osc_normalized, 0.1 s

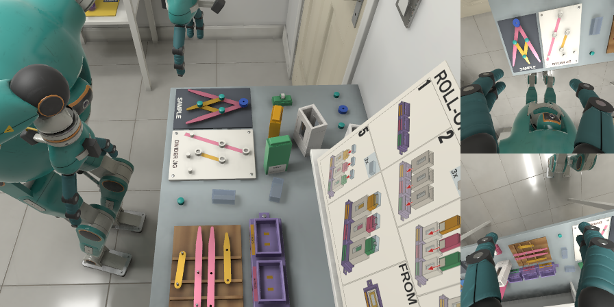R 340 -278 210, 0 0 -100, 0 100 0, 126, tips 0 -75 146, 12 74 147, -12 74 147. L 435 61 253, 0 0 -100, 0 -100 0, 107, tips 0 63 146, 12 -61 147, -12 -61 147. Base. Camera 663 -594 823, -12 57 -81, 98 20 -1

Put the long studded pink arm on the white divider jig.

[0.000, 0.000, 0.000, 0.000, 0.000, 0.000, -1.00, 0.000, 0.000, 0.000, 0.000, 0.000, 0.000, 0.000, 0.000, 0.000, 0.000, 0.000, 0.000, 0.000, 0.000, 0.000, -0.44, 0.000, -0.011, 0.000, 0.000, 0.018, 0.000, 0.000, 0.018, 0.000, 0.000, 0.000, 0.000]
